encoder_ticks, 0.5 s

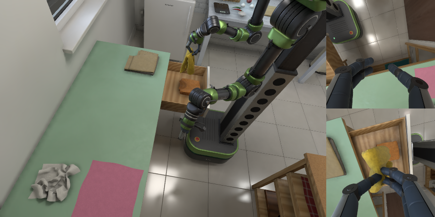R joints -27 -18 132 -22 -79 -148, 376 -115 362, 1 0 -100, -99 12 -1, 0, tips 0 -5 142, 12 8 145, -12 7 145. L joints 38 -5 115 -20 -75 -150, 376 495 326, 0 0 -100, 36 93 0, 32, tips 0 25 146, 12 -24 147, -12 -24 147. Torso joints 744. Base. Camera 492 973 1190, 1 -58 -82, -98 -15 9
1737,1845,3549,1797,1146,359,0,0,-5,142,12,8,145,-12,7,145,2479,1991,3351,1823,1197,345,32,0,25,146,12,-24,147,-12,-24,147,744,0,0,2048

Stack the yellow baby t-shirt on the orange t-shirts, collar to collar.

1700,1763,3500,1702,1356,457,0,0,9,134,12,-6,139,-12,-6,139,2479,1991,3351,1823,1197,345,32,0,25,146,12,-24,147,-12,-24,147,744,0,0,2048
